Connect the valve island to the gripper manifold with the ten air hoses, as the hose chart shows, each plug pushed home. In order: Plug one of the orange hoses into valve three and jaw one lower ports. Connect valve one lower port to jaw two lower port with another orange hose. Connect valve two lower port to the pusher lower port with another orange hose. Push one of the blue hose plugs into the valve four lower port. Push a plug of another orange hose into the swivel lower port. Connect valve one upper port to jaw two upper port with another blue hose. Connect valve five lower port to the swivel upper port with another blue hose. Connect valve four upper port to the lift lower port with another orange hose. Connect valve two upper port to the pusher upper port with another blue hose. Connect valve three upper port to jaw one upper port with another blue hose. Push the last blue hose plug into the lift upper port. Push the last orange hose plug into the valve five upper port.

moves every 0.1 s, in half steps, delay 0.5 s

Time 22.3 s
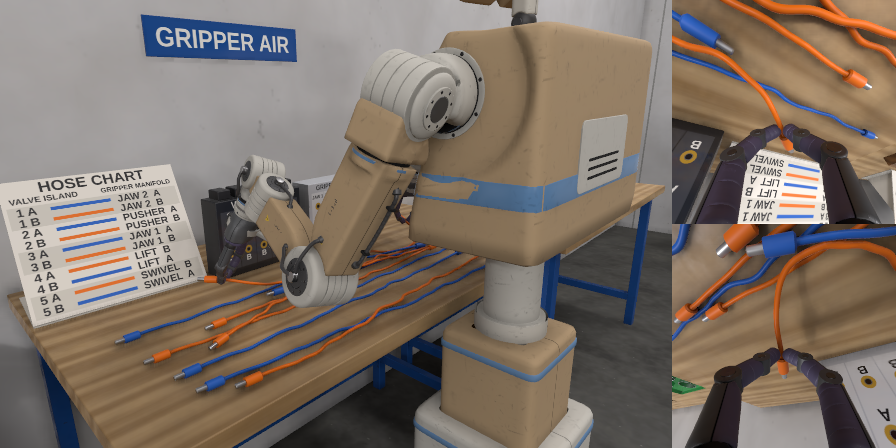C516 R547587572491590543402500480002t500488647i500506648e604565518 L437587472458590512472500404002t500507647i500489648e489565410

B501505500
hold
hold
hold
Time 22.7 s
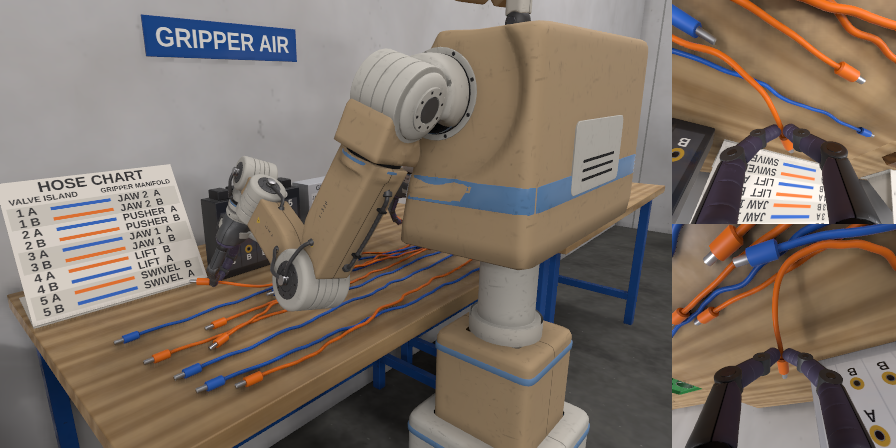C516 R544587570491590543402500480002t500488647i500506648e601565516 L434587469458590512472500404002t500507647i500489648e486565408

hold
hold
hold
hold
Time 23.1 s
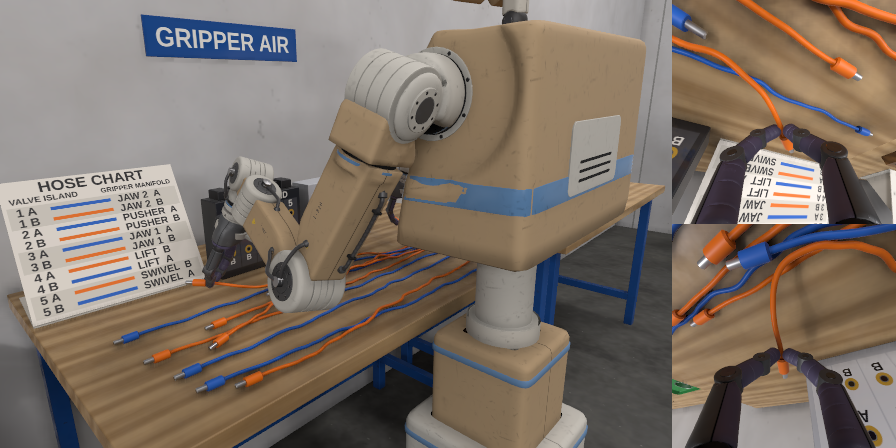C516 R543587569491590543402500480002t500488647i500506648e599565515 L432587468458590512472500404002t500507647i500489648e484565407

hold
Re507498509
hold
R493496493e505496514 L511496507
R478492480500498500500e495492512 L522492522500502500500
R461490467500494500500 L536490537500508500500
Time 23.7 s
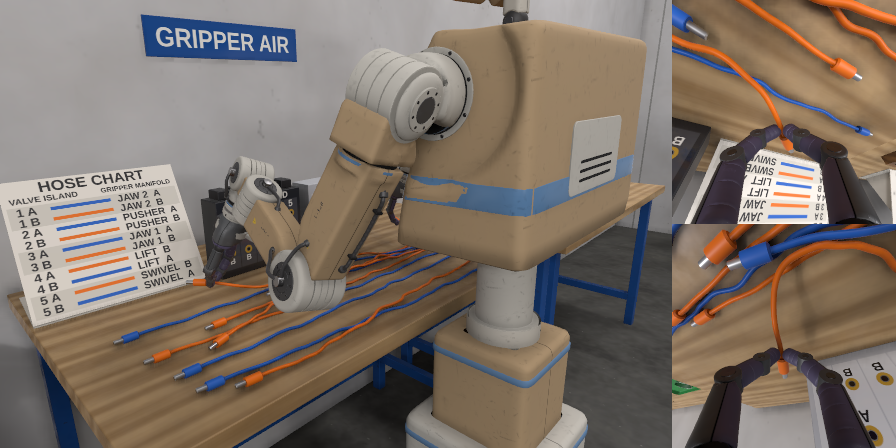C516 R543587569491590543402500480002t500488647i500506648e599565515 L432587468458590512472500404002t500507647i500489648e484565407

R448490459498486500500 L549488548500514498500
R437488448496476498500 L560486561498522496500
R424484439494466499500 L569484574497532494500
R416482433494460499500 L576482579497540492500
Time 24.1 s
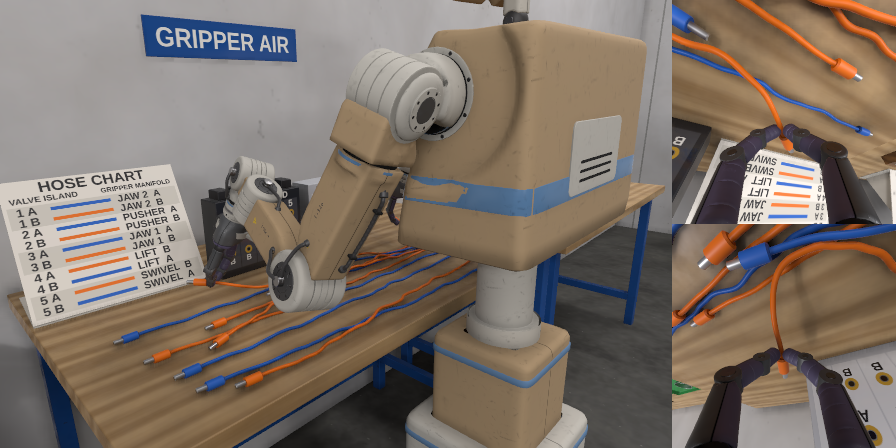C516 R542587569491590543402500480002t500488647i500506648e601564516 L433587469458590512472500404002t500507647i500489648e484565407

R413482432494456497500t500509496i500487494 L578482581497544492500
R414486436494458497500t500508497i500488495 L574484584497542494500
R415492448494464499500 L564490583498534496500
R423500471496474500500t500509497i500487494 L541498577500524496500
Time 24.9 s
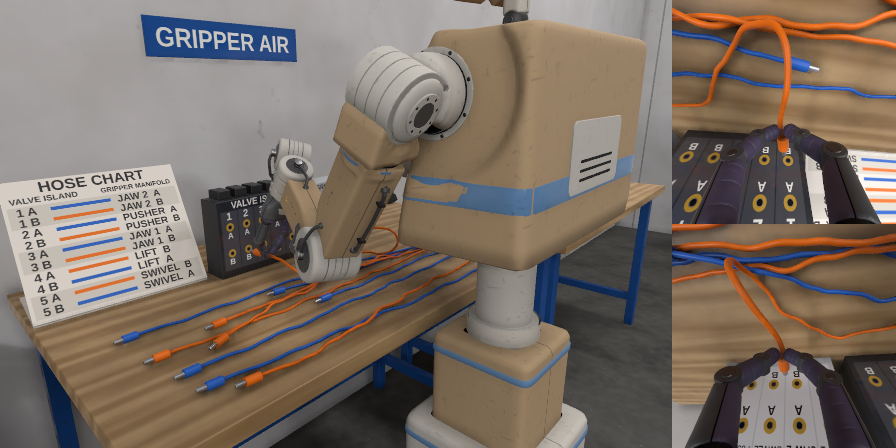C516 R512582546479593531418501443002t500488647i500506648e581558510 L459582498471593523436499423002t500507647i500489648e492560427

Rt500515493i500477488 Lt500486493i500521490
Rt500513494i500480490 L500498498t500487494i500519491
Rt500509496i500486493 Lt500491496i500513495
R502498500t500508497i500488495 Lt500492496i500512495
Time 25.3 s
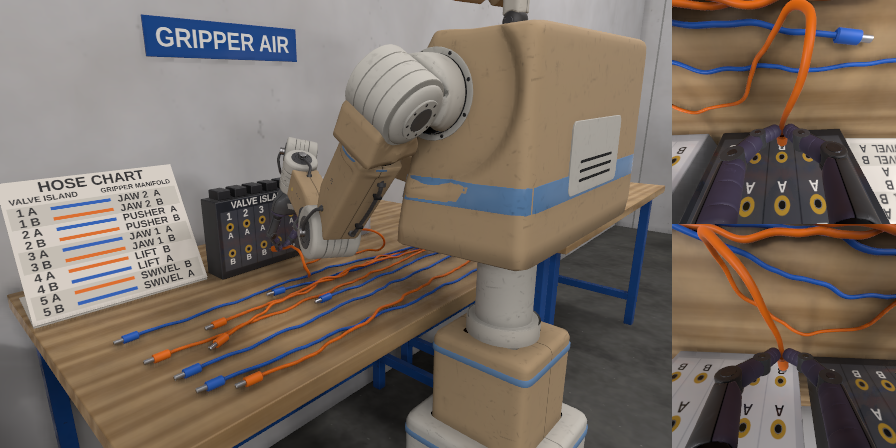C516 R498584544477594526427501432002t500488647i500506648e573552511 L463584512476594526427500432001t500507647i500489648e492554436

hold
hold
Ri500488494
hold
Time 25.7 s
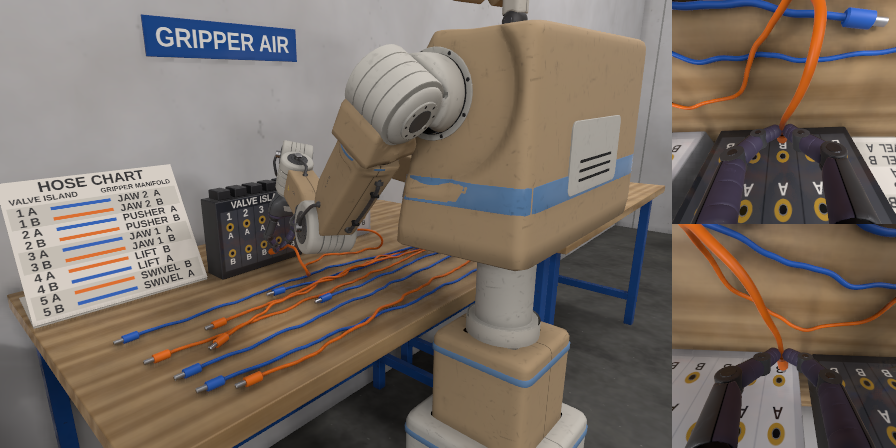C516 R496586545476593526427500432001t500488647i500506648e572550513 L461586514476593526427500432000t500506647i500489647e491553437

hold
hold
R502498498
hold
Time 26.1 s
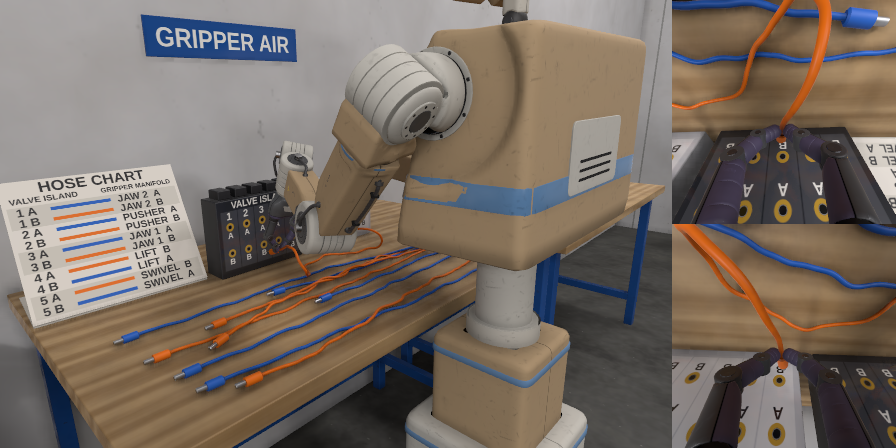C516 R496586546476593526426500432002t500488647i500506648e572550513 L461586514476593526427500432001t500507647i500489647e491553437

hold
R502496500 L500494498
R499488512 L492478503
R496480522 L485466507
R492482521 L487474509
R491492513 L491488509500500502500
R494500505504502504500 L496502504507498507500
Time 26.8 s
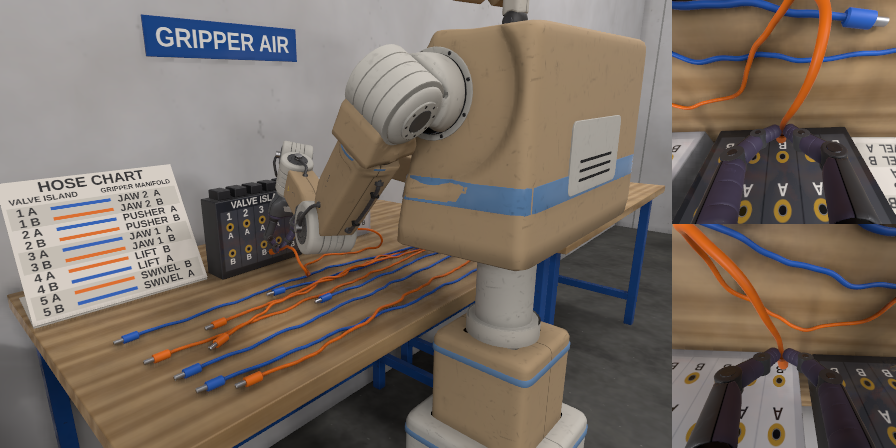C516 R496586546476593526426500432002t500488647i500506648e572550513 L461586514476593526427500432001t500507647i500489647e491553437

R498504500509504507500 L502508500513494513500
R500504498511506509500 L506510499517494514500
R500504498509506509500 L506510499515494515500t500490496i500514494
R498502498 L502508500511496509500t500489495i500516493
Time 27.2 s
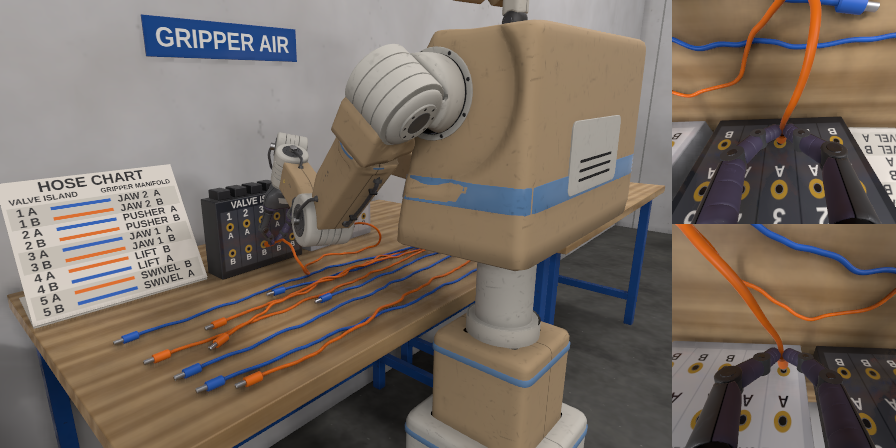C516 R494583550476593526426500432002t500488647i500506648e570548514 L458581516476593526427500432001t500507647i500489647e490550439

R500500500502500504500t500509496i500487494 Lt500487494i500518492
Rt500510496i500485493 Lt500486494i500520491
R500498500500500500500t500512495i500483491 Lt500485493i500521490
R500498500t500513494i500481490 Li500522489
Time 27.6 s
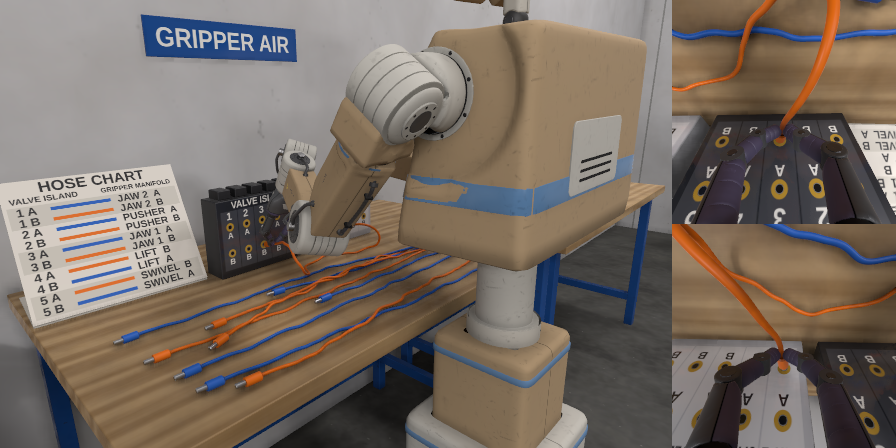C516 R493585550472590532424500435002t500488647i500506648e572549516 L459583517467588533429500429001t500507647i500489647e488553435

Rt500514494i500479489
Rt500515493i500477488
L504496496
L509496489
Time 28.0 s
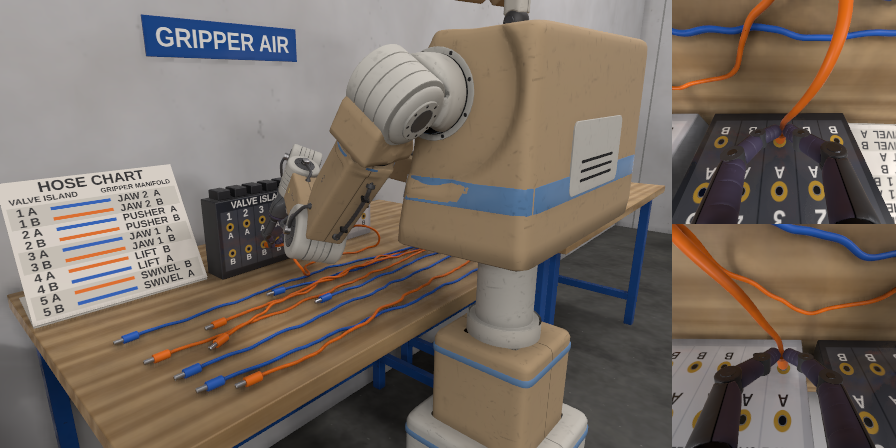C516 R493585550471589534424500435002t500488647i500506648e574550516 L459584517464586536430501429000t500506647i500490647e487554432

L509498487
L509498489t500489495i500517493
Lt500492496i500512495
L504496498
hold
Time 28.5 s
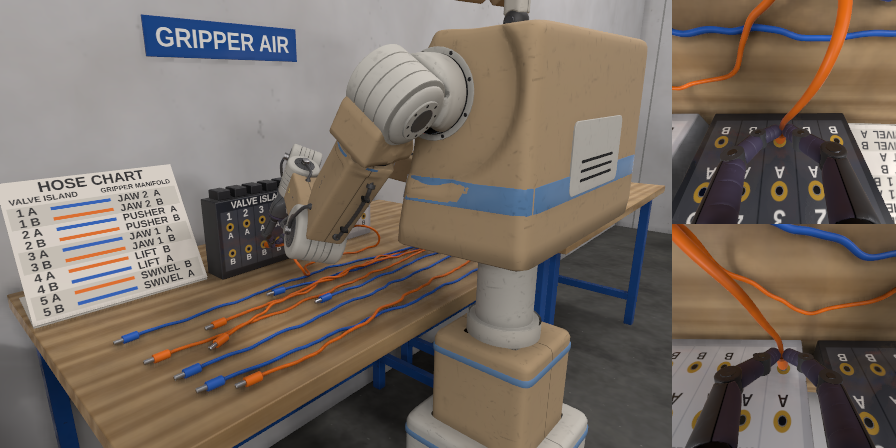C516 R493585550471590534424500435001t500488647i500506648e573550516 L459584516464586536430501429000t500506647i500490647e487555432

hold
hold
hold
hold
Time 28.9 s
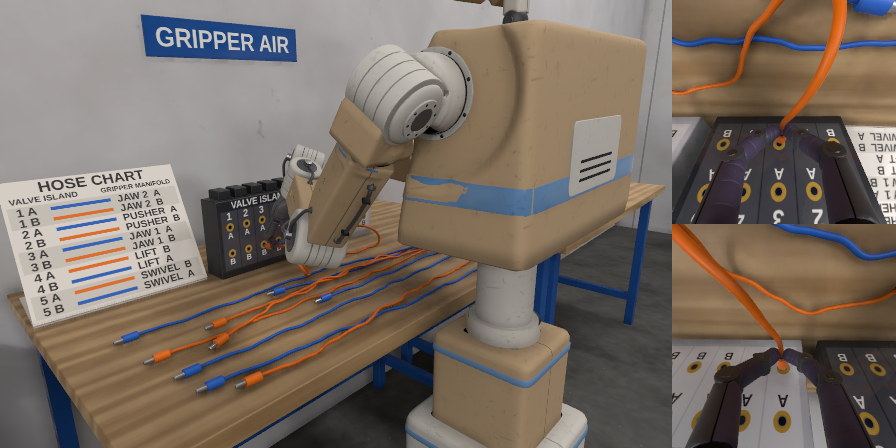C516 R493585550471590534424500435001t500488647i500506648e574550516 L460584515464586536430501429000t500507647i500489647e487556430

R500500500502502504500 L502496500
R496502500509504507500 L502494502
R494504503511506509500 L500494504
R493504507507504507500 L499496506
R493502509 L495498507500500502500
R495498509 L496502504505498506500
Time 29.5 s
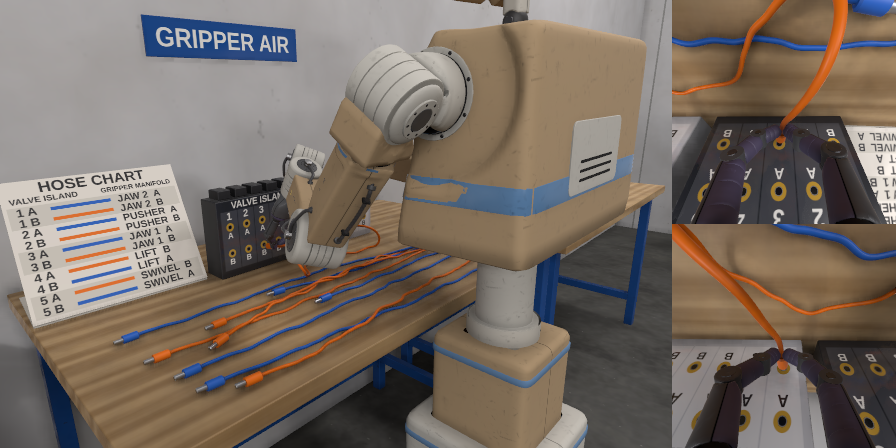C516 R493585550471589534424500435001t500488647i500506648e574550516 L460584515464586536430501429001t500507647i500490647e487556430

R493494509t500512495i500483492 L500506504511496509500
R491494509t500508497i500489495 L502508502511496511500
R491494511
R491494513 L500500502502500502500
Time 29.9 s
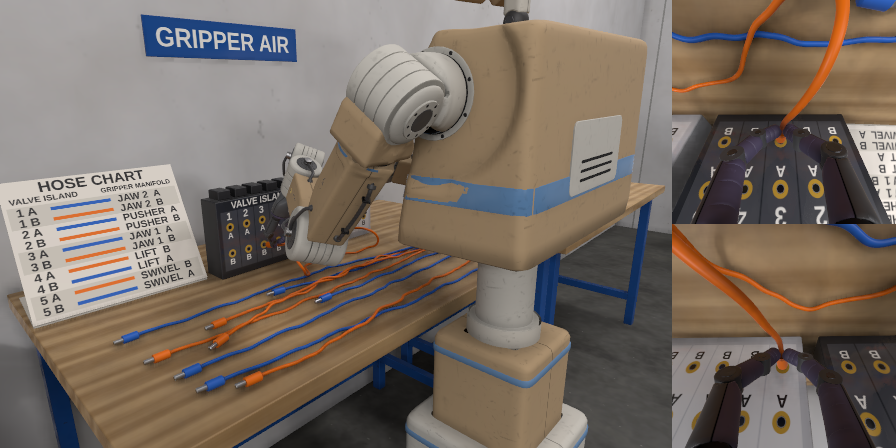C516 R491586551468586540422500438001t500488647i500506648e576550518 L460583516464586536430501429001t500507647i500490647e487555431

R491496513 L500500502502500500500
R493500511
R496496504 Lt500491496i500513495
R500498500 Lt500489496i500515494
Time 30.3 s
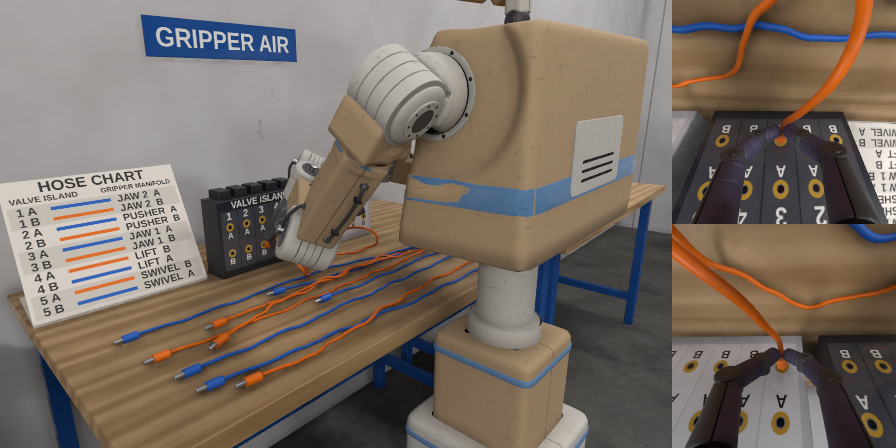C516 R491586551468586539422500438002t500488647i500506648e575549518 L460585517458582540432500427001t500507647i500490647e484555429

R504498498 Lt500491496i500512495
R506498495 Li500513495
R507496493 Lt500490495i500515493
R507496491i500488495 Lt500488495i500517493
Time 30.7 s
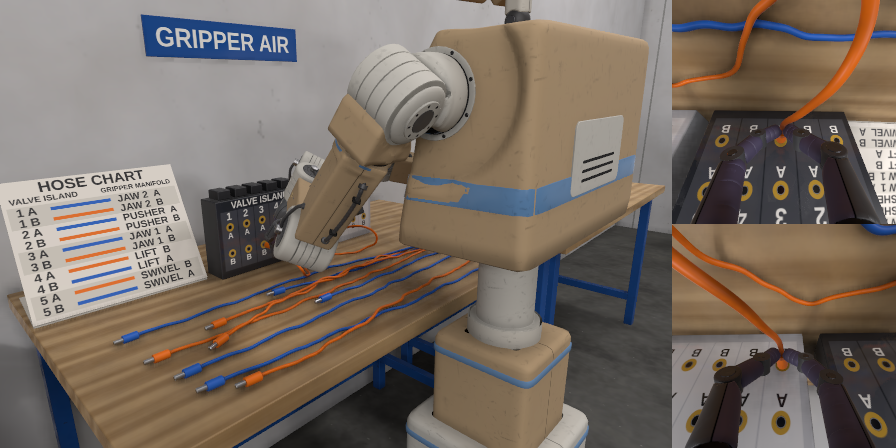C516 R490586552468586539422500438002t500488647i500506647e574548519 L460585517458581540432501427001t500507647i500490647e483555428

Rt500509496i500486494 Lt500487494i500519492
Rt500510496i500485493 Lt500486493i500520490
Rt500511495i500484492 Lt500485492i500522489
Rt500512495i500483492
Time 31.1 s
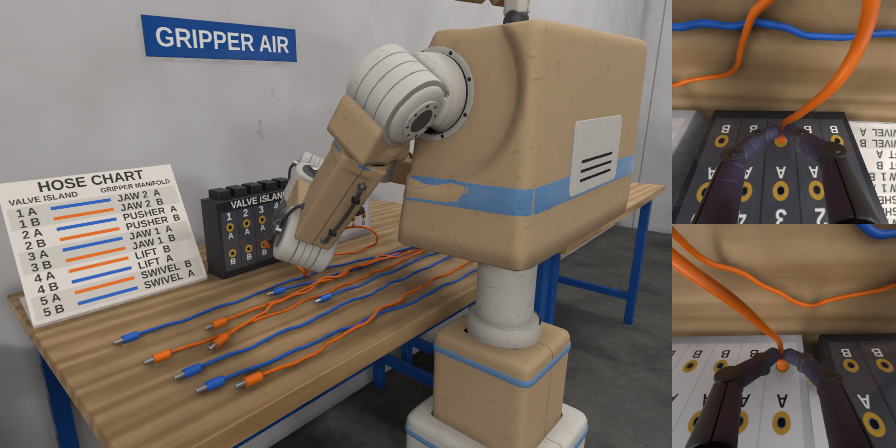C516 R491586552468586540422499438002t500488647i500506648e575550518 L459585517458581540432501427000t500507647i500490647e483555428

Rt500513495i500482491
Rt500514494i500480490 L498500502504498504500
R506498495i500479489 L497502506507498507500
Rt500515493i500478488 L495504507507498507500
Rt500516493 L493502509507498505500
L493502509
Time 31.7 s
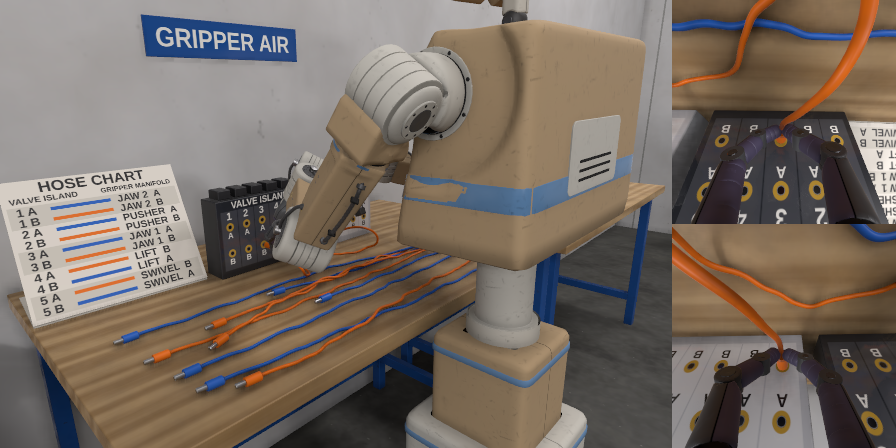C516 R491586551467586540422499438002t500488647i500506648e576550518 L460585517458581540432501427000t500506647i500490647e483555428

L493498509
L491496511
L487494513
L485492513
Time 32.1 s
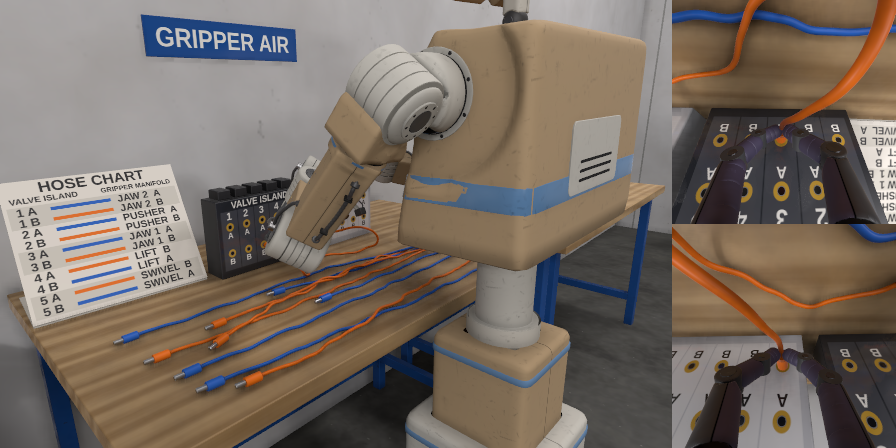C516 R491586551467586540422499438001t500488647i500506648e576550518 L459586518454578543433501426000t500506646i500490647e481554427

L485492513
L489496509t500489495i500516493
L491496509t500493497i500510496
L494498505
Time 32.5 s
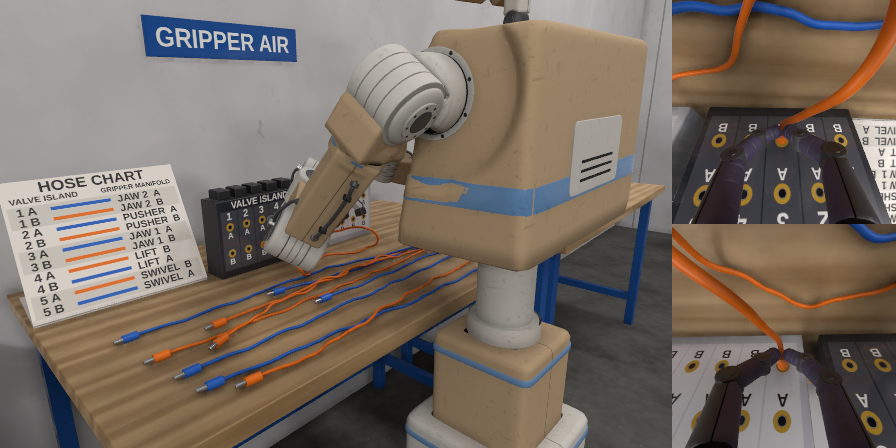C516 R491586551467586540422499438001t500488647i500506648e576550518 L458587519454578543433501426000t500506646i500490647e480554427

L498498500
L500498498
L504496496502498502500
L507496493t500492497i500512496
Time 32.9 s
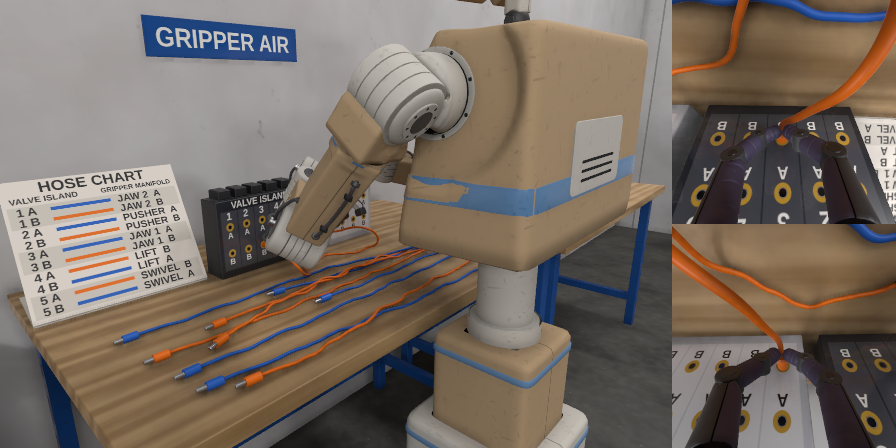C516 R491586551467586540422499438001t500488647i500506648e576550518 L457586520454578543432501426000t500506646i500490647e480553428

L507496493t500491497i500513495
L507496493t500490496i500515494
Lt500489495i500516493
L506498495t500490496i500514494
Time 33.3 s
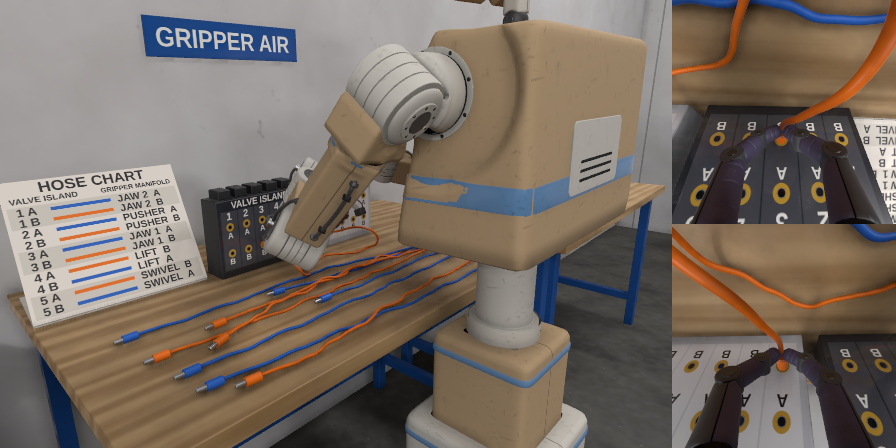C516 R491586551467586540422499438001t500488647i500506648e576550518 L458586519454577543433501426000t500506646i500490647e480554428

Lt500489495i500516493
Lt500488494i500518491
R504496496t500513493i500481489 L504496498t500490494i500516492
R504494498t500505497i500494495 L504494498t500500497i500506496
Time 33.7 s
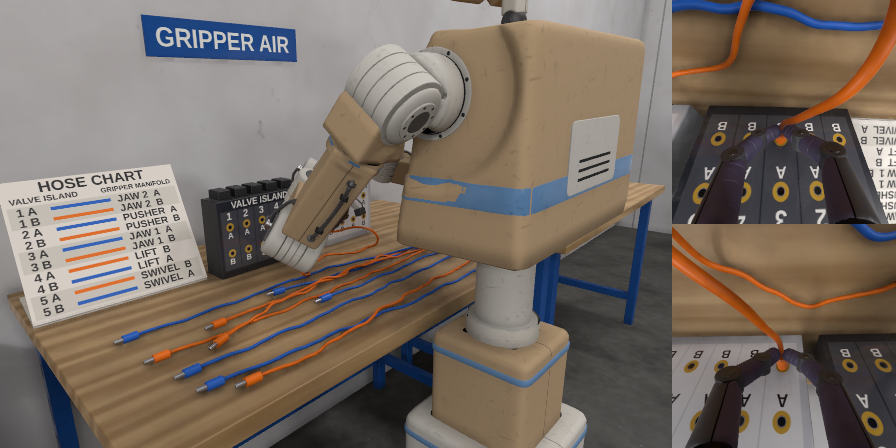C516 R491586551467586540422499438001t500488647i500506648e576550518 L458586519453577544433502426000t500506647i500490647e479554426

R506484495t500495498i500509498 L506484495t500510499i500494498
R511470489t500492499i500514499 L511470489t500513500i500490500
R520462478t500490500i500515500 L520464478t500513500i500489500
R529466467t500495501i500510501 L527466469t500507501i500493501
R528476471500500500500i500504501 L526476472t500502500
R515488485 L515488485
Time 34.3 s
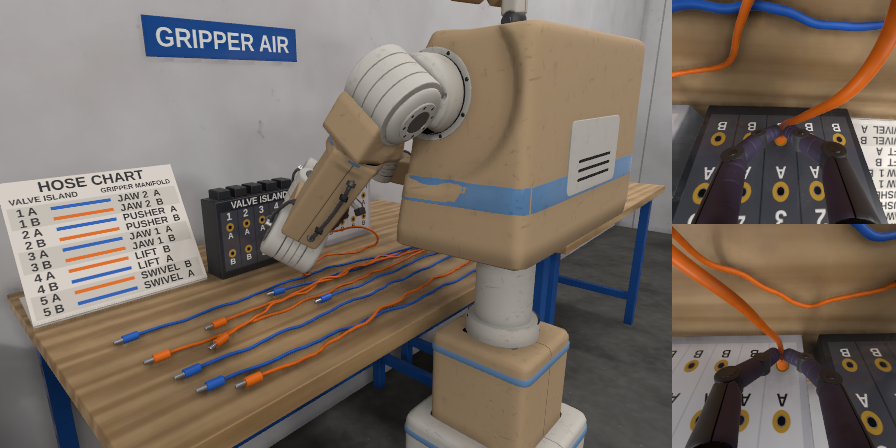C516 R491586551467586540422499438002t500488646i500506647e576550518 L458586519453577544433502425000t500507646i500490647e479554426

hold
R502498500i500499500
hold
hold
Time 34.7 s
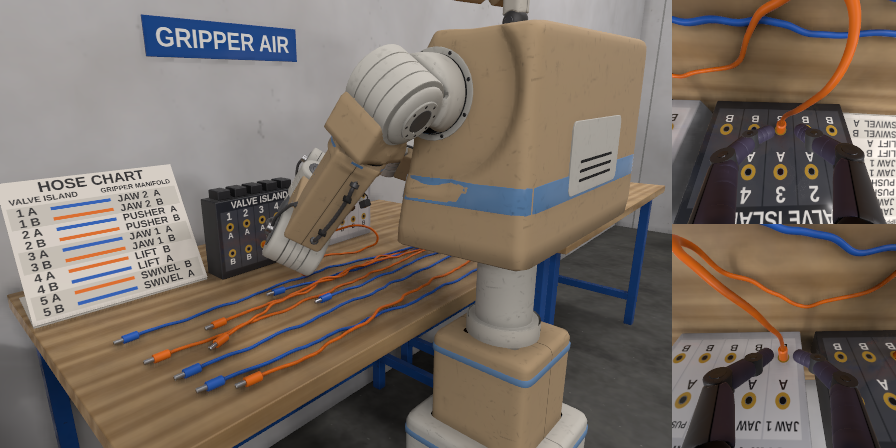C516 R495580547467586540422499437023t500479646i500519646e577552516 L462580515453577544433502426024t500521646i500481646e480555425

R502494498 L502492498
R502484498e498484502 L502484500e500484504
R502470498e498468502 L502470500e500470504
R502458498e498456500 L502456498e500458504
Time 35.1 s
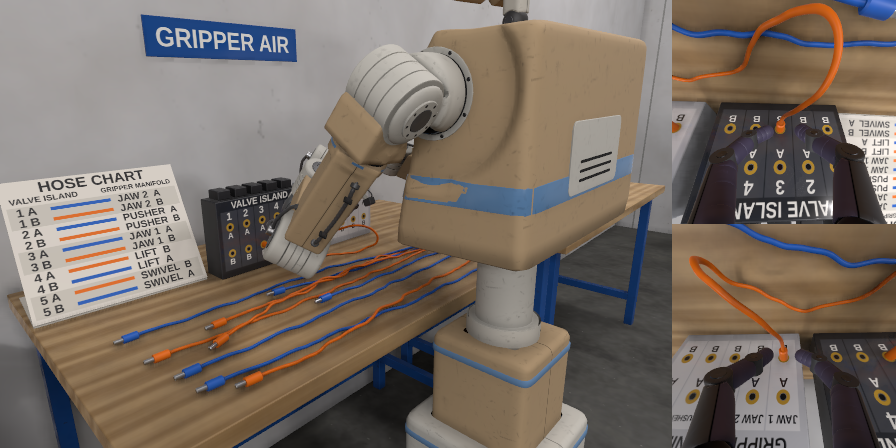C516 R496578545467586540422499437024t500480646i500520647e578553515 L463579513453577544433501426024t500521646i500480647e480556424

R502448498e494452501 L502446498e502454504
R502444500e494452501 L502446498e503454506
R502448500e494452501 L502448498e503454506
R502454498e496454500 L502454498e502456504
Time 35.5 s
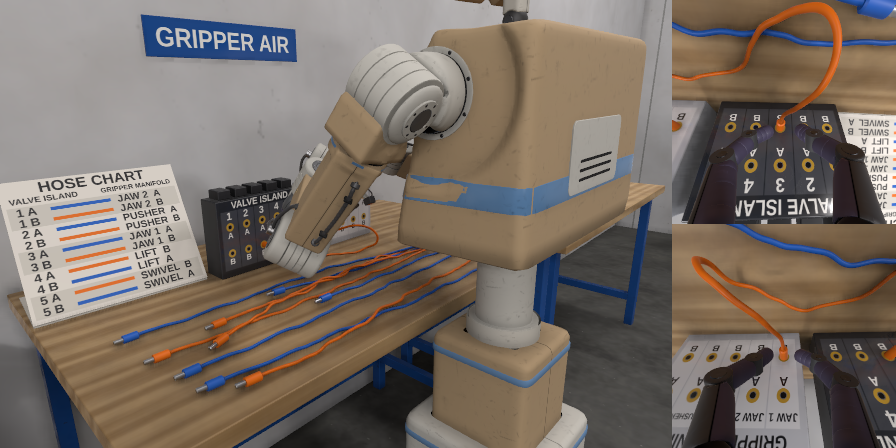C516 R496577545467586540422499438024t500480646i500520647e578553515 L463578513453577543433501426024t500521646i500480647e480555424

R502456498e498454502 L502456500e500456504
R502454498e498454502 L502454500e500454504
R502456500e498456502 L502456498e500456504
R502454500e498454500 L502454498e500456504
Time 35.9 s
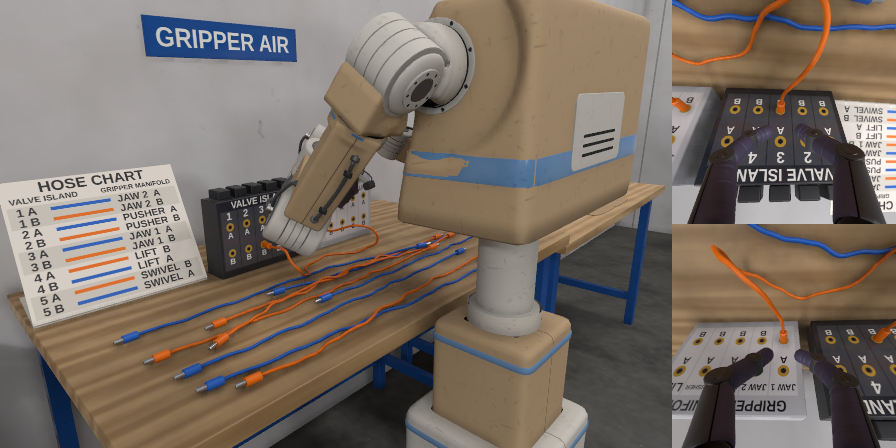C516 R496567545467586540422499438024t500480646i500520647e577543515 L463567513453577544433501426024t500521646i500480647e481546425

R502456498e496454500 L502456498e500456504
R502456498e496454500 L502456498e500456504
R502458498e500456502 L502460498e498456502
R504470498e502460504 L502470500e496458500
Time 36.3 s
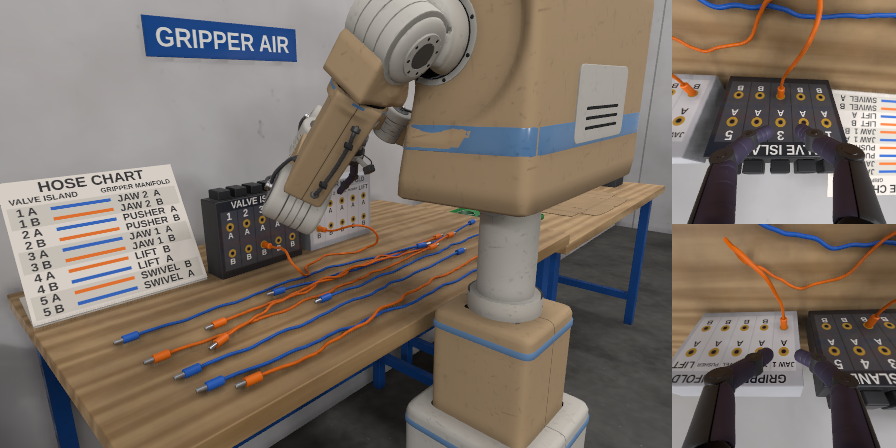C516 R496558545467586540422499438024t500480646i500520647e577534515 L463558513453577543433501425024t500521646i500480647e481536425

R504484500e500474502 L502482498e498474500
L502492498
hold
hold
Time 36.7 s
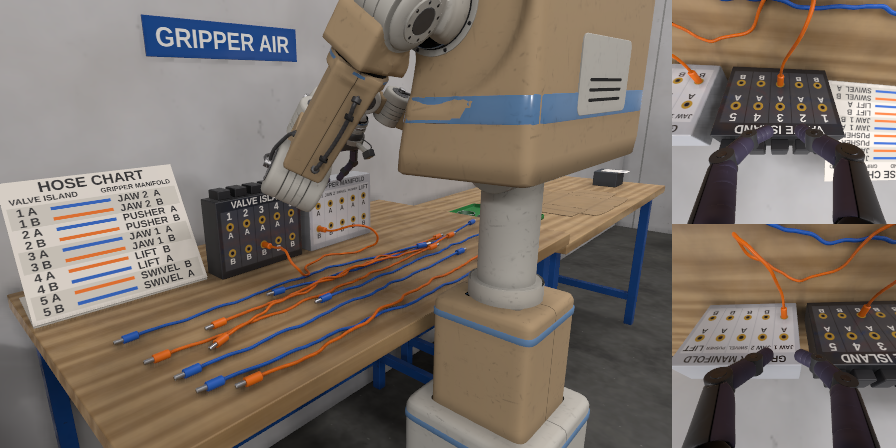C516 R496549545467586540422499437024t500480646i500520647e577525515 L463549513453577543433501425024t500521646i500480647e481527425

hold
R520504502 L496506482
R539516510 L491518465500498500500
R556526517498508500500 L483528449500488496500
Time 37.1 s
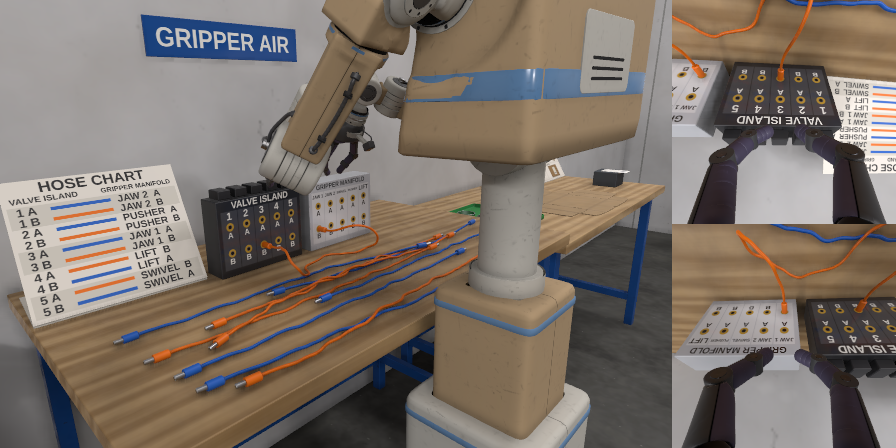C516 R496545545467586540422499437024t500480646i500520647e578519515 L464545513453577543433501425024t500521646i500480647e481522424

R568532522494520501500 L478538440499478490500
R583540527488532501500 L478542434501466484500
R589544530484542499500 L478542434500458480500
R591544530482548500500 L476542434500452478500
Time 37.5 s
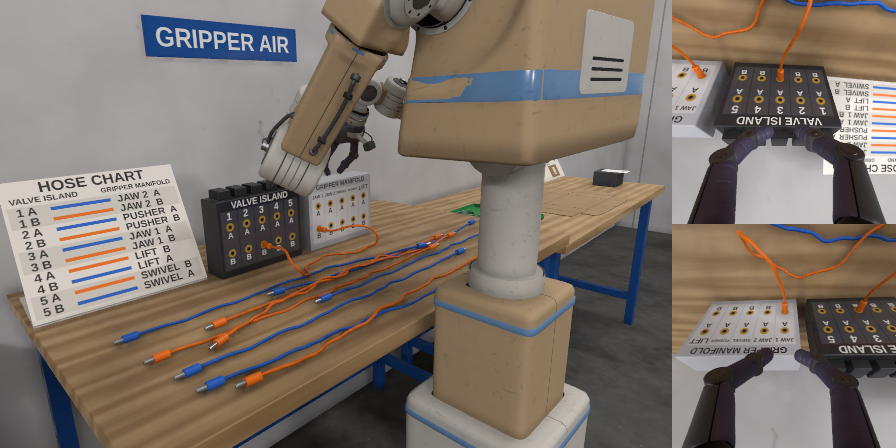C516 R498546546467586540422499438024t500480646i500520647e579520515 L463546512453577543433501426024t500521646i500480647e481523423

R585542528482550500500 L478538440500452476500
R581540527482550500500 L481534444498452476500
R577536525482550500500 L483532447498454478500
R574534523482550500500 L481532449500454478500
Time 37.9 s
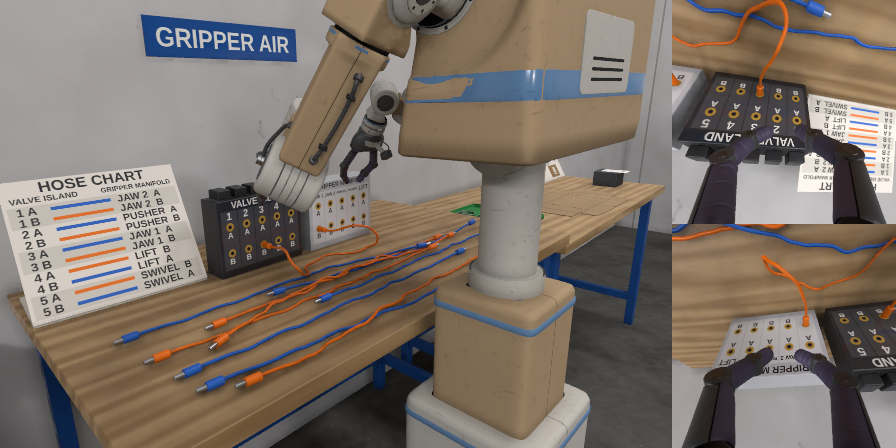C516 R512553551472587539414496448024t500480646i500520647e589527514 L459554500453580537445506416024t500521646i500480647e480527414

R572536523484550499500 L481532448500452478500
R572536523484550499500 L481530448498454478500
R577536525482550500500 L479532446498454478500
R577536525482548500500 L479532448500454478500
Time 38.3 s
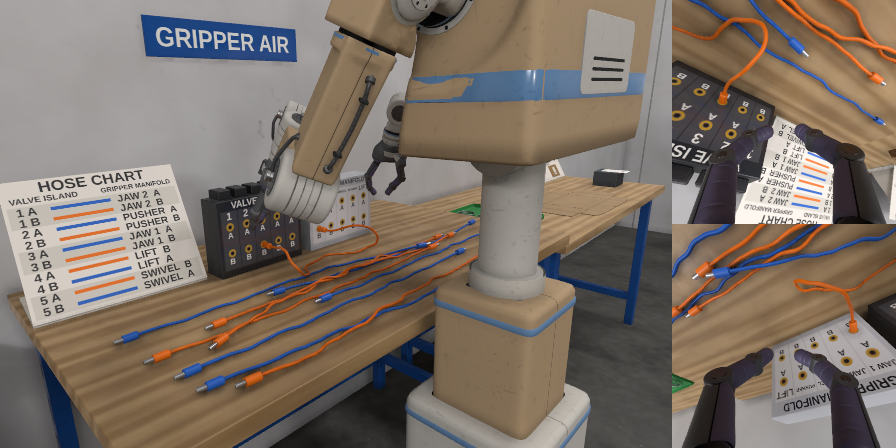C516 R530563557485593535402490483023t500480646i500520647e598531512 L454563486458588520479512403024t500521646i500480647e484530409

R581540529482550500500 L479536442500452478500
R585542528484548499500 L478540438498454480500
R587542528486542499500 L474540434498456480500
R581538527488534499500 L476540434498462482500
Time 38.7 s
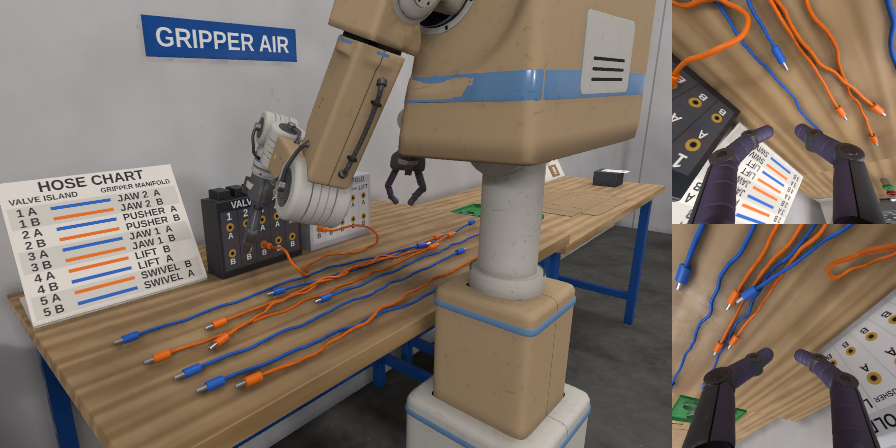C516 R546571562496597525403490521023t500480646i500520647e603533511 L449571475469595507516512402024t500521646i500480647e488532408

R568532522492526499500 L478536440499470486500
R554524515496514500500 L483528451499482492500
R537514511 L489518465
R521506506 L494510480
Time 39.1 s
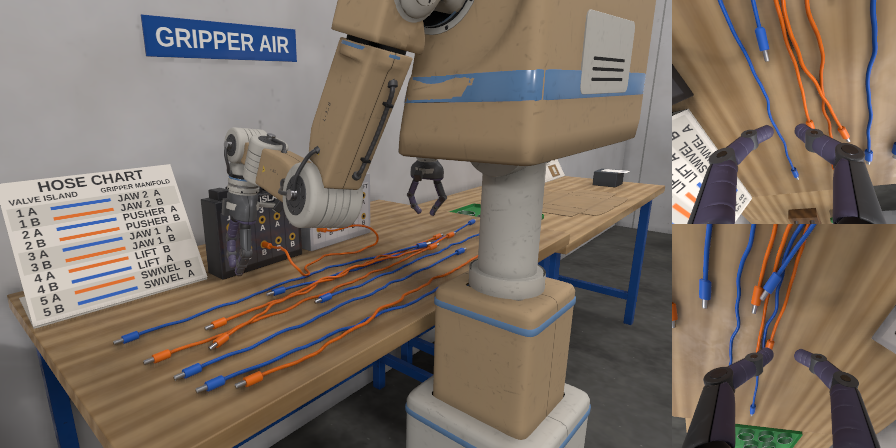C516 R564581568502599512417495556023t500480646i500520647e606534510 L445580463485599499550507413024t500521646i500480647e491533407

R508500501502500498500
L500498498
hold
hold
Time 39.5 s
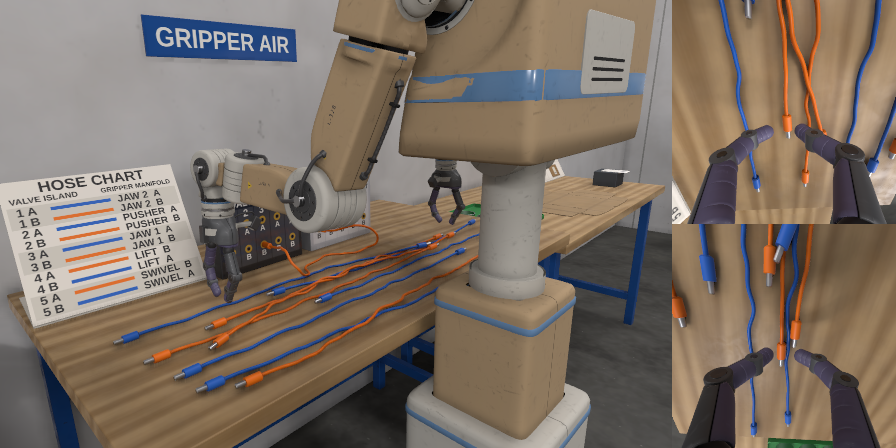C516 R578588573503600503429500571023t500480646i500520647e609534511 L440588451497600496568499427024t500521646i500480647e492534406

hold
hold
hold
hold
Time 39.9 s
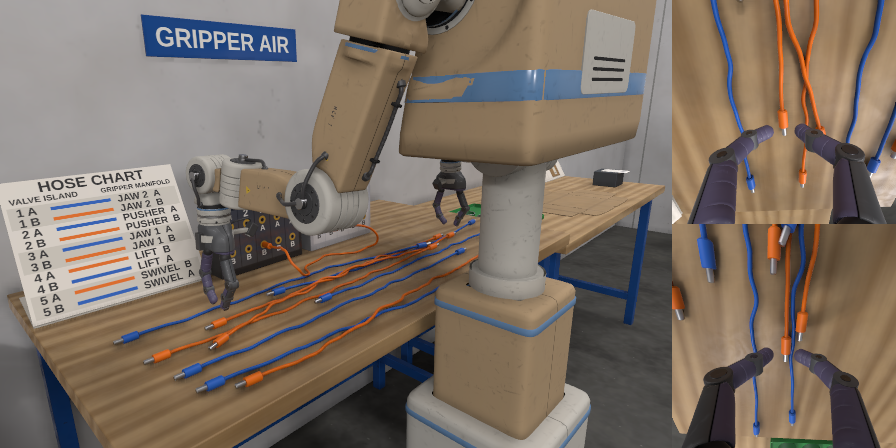C516 R581589574504600504430500571023t500480646i500520647e610534511 L439589448496600496568499427024t500521646i500480647e492534405

hold
R502510500 L506502503495500507500t500498499i500503499
R504524504500498500500 L511508507491498511500t500494498i500509497
R505528506 L511512509487498513500t500498499i500504499
R502524502500498502500 L509512509487496515500t500494498i500509497
R502518500 L509510507487496515500t500501502i500497502
R504514496 L509510505487498515500t500499500i500503499
R511508489500500500500 L507512505485498515500t500503502i500496502
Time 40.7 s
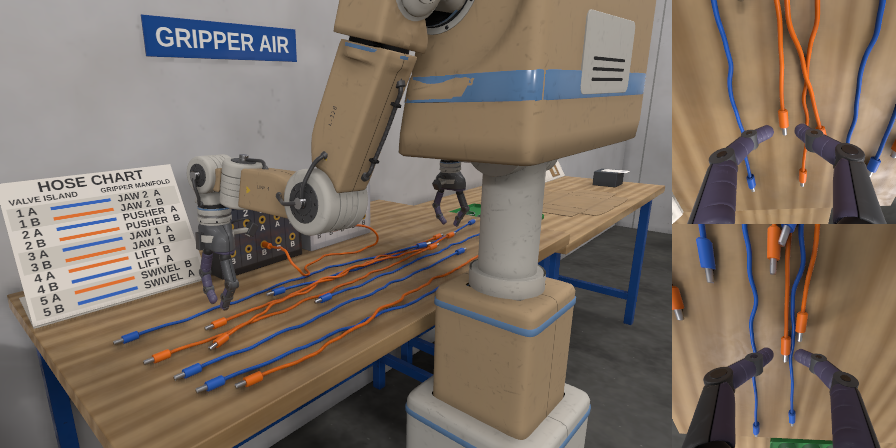C516 R581590574504600504429500571023t500480646i500520647e610534511 L440590449495600494568500427023t500520646i500480647e492534405

R518502480 L507514505485498515500i500497501
R522498478 L506514503491498511500t500501501
R520498478504500498500i500499500 L504514500495498507500
R502496482518500480500t500504499i500493498 L502512500
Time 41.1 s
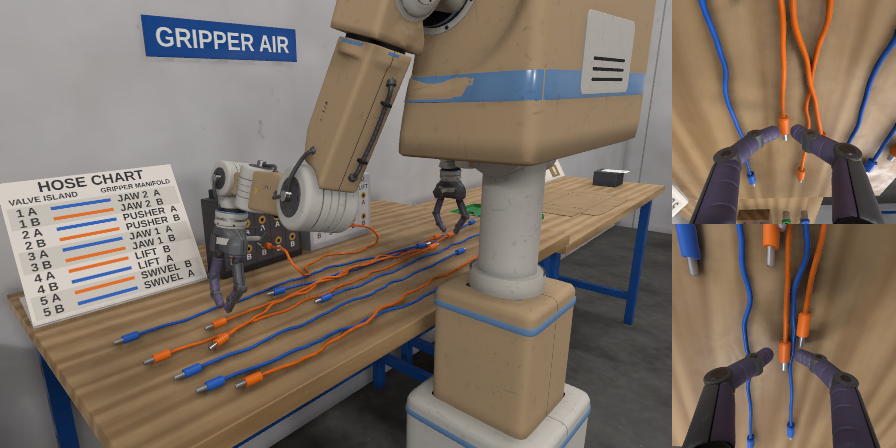C516 R581596575504600504428500570023t500480646i500520647e609534511 L441593451484598484570500428011t500515644i500488644e488533403

R480496484535500465500t500507498i500490497 L502508500
R476502482539500462500t500508497i500489496 L502506498
R487510487524500478500t500500501i500502501 L502504498
R495512492t500501502i500500502 L502504498t500495500i500504500
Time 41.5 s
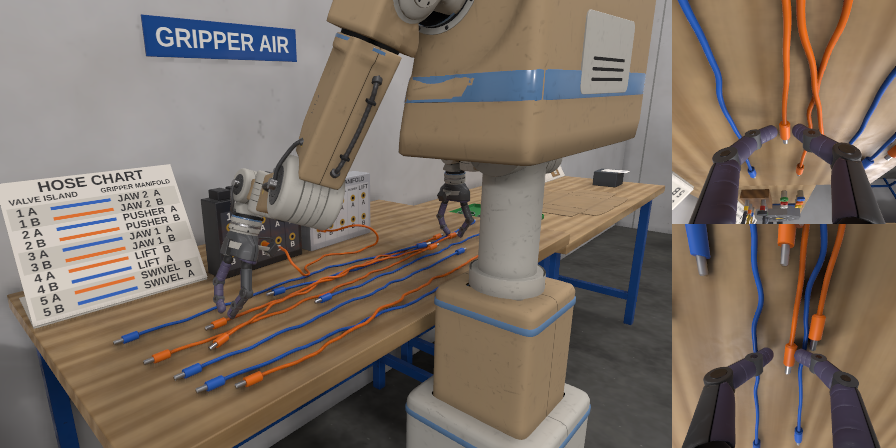C516 R584598572503600504428500570024t500480646i500520647e611535508 L442596452474593474571500430017t500518646i500484646e485531405

Ri500505503
Rt500504500 Lt500495500i500504500
Rt500505500 Lt500495500i500504500
Rt500505500 Lt500495500i500504500
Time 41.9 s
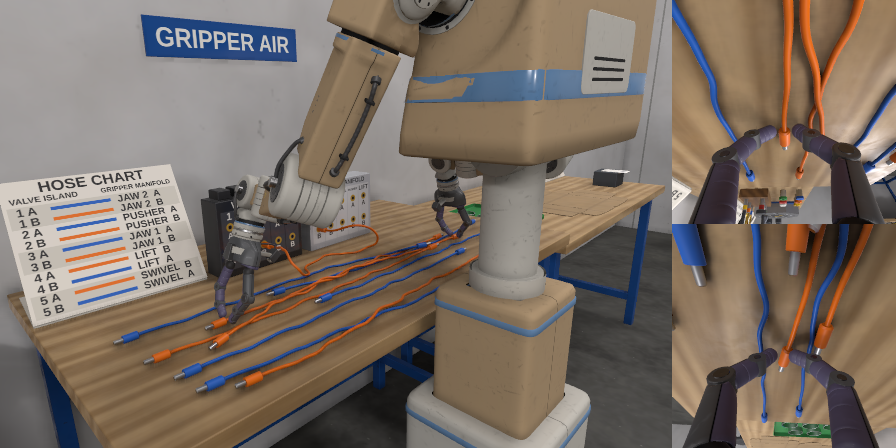C516 R582598569523594523428500570009t500486644i500512644e621534513 L442599452474593473571500430017t500517646i500483646e485531407

Rt500505500 Lt500495500i500504500
Rt500501499i500498499 Lt500495500i500504500
Rt500505497i500490496 Lt500494500i500505500
Lt500493499i500506500
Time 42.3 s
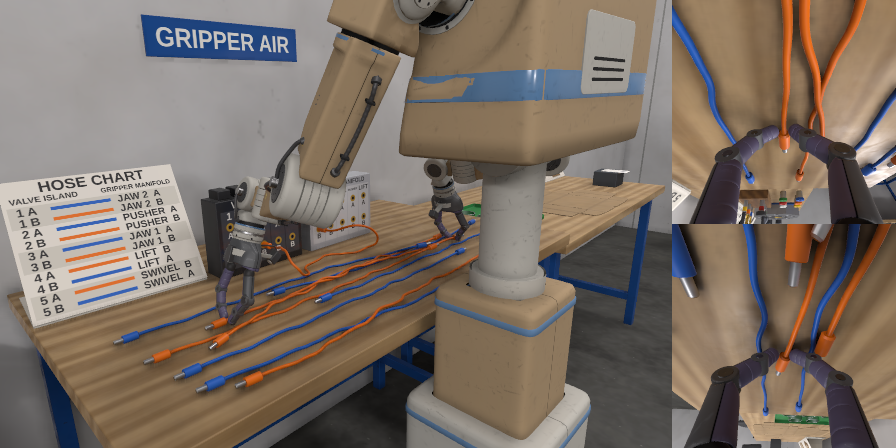C516 R582599568526593527428500570011t500487646i500514647e622533514 L443599452474593473571500430009t500513646i500487646e485531407

Ri500491497 Lt500492499i500507499
L498502498t500494498i500508498
Lt500491496i500510496
Lt500489495i500513494
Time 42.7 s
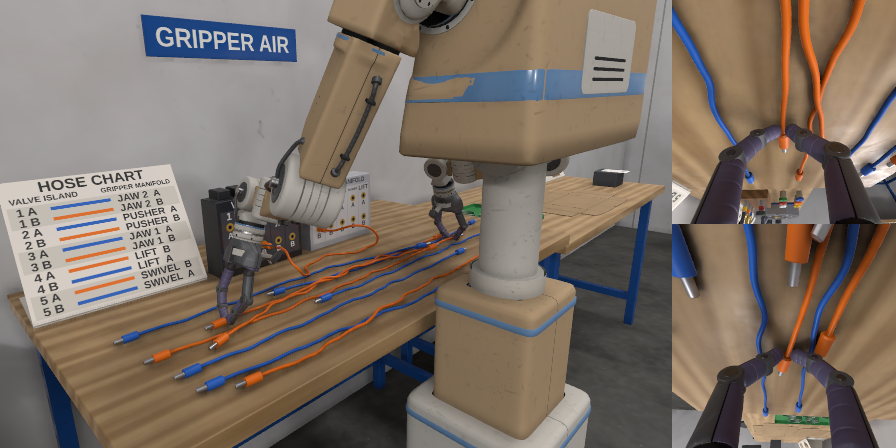C516 R582599568526593526428500570007t500491646i500515647e621533514 L443599452474593473571500430003t500509647i500489647e485531407

hold
hold
R500482498 L500484498
R498464496500498500500 L502466500500504500500
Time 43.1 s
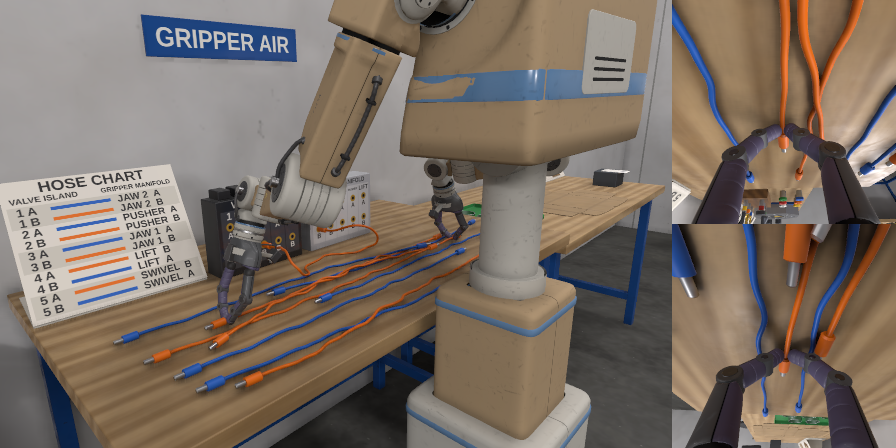C516 R582600568526593526428500570003t500492645i500512646e621533514 L443599452474593473571500430002t500508648i500490648e485531407

R489446493500488502500 L505450506500518500500
R477438488500478502500t500504499 L507442515500534500500
R450444480500466502500 L511446527500544500500
R423458475498456502500 L512460539500550500500
